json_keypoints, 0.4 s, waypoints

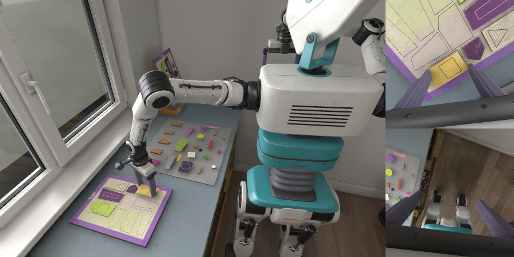R 370 40 1151, 0 0 -100, 0 -100 0, 128. L -66 603 799, 0 0 -100, 58 82 0, 85. Base. Camera -673 280 1590, 80 14 -59, 14 -99 -4
{"right": {"points": [370.4, 39.7, 1271.4, 370.6, 113.9, 1151.6, 370.4, -34.1, 1151.3]}, "left": {"points": [-65.8, 602.6, 918.8, -35.6, 646.0, 798.8, -96.2, 559.7, 798.7]}, "base": [0.0, 0.0, 0.000]}

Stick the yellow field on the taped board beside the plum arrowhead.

{"right": {"points": [370.4, 40.0, 1271.4, 370.6, 114.2, 1151.5, 370.4, -33.8, 1151.2]}, "left": {"points": [-65.3, 602.7, 907.1, -36.3, 644.5, 787.1, -94.7, 561.5, 787.0]}, "base": [-0.2, 0.1, 0.000]}
